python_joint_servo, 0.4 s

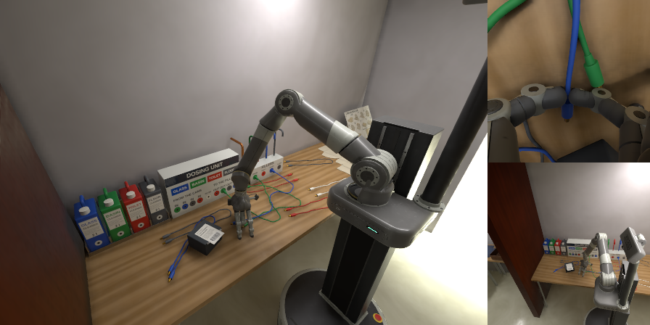R joints 79 58 21 104 -36 27 -122, 331 -445 7, 10 5 -99, 28 96 8, 1, tips 0 -15 158, 30 105 171, 0 10 159, -30 97 175. Torso joints 862. Base. Camera 800 276 841, -50 -72 -48, -82 58 -1
arm.servo_j([1.385, 1.014, 0.363, 1.807, -0.621, 0.470, -2.124])
arm.gripper.move(0.001)
arm.move_thumb(0.000, -0.015, 0.158)
arm.move_index(0.030, 0.105, 0.171)
arm.move_middle(0.000, 0.010, 0.159)
arm.move_ring(-0.030, 0.097, 0.175)
torso.move(0.862)
base.move(0.000, 0.000, 0.000)

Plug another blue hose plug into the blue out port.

arm.servo_j([1.389, 0.969, 0.369, 1.835, -0.620, 0.477, -2.120])
arm.gripper.move(0.000)
arm.move_thumb(0.000, 0.001, 0.148)
arm.move_index(0.030, 0.099, 0.175)
arm.move_middle(0.000, -0.014, 0.143)
arm.move_ring(-0.030, 0.095, 0.176)
